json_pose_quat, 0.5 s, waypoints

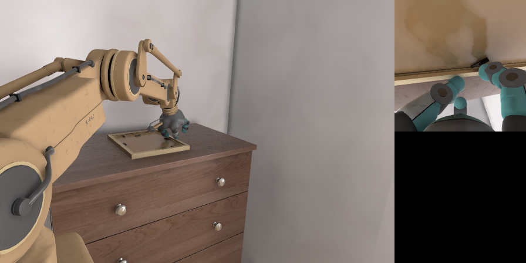R 644 626 36, 37 26 -89, 33 86 39, 39, tips 0 -4 116, 35 20 120, -40 23 120. Camera 72 -307 340, 57 78 -25, 81 -58 5
{"arm": {"position": [0.644, 0.626, 0.036], "rotation": [0.160, 0.203, 0.951, 0.170], "gripper": 0.039, "thumb": [0.000, -0.004, 0.116], "index": [0.035, 0.020, 0.120], "middle": [-0.040, 0.023, 0.120]}}

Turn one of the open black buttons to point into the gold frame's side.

{"arm": {"position": [0.644, 0.628, 0.033], "rotation": [0.160, 0.202, 0.951, 0.170], "gripper": 0.051, "thumb": [0.000, -0.022, 0.125]}}
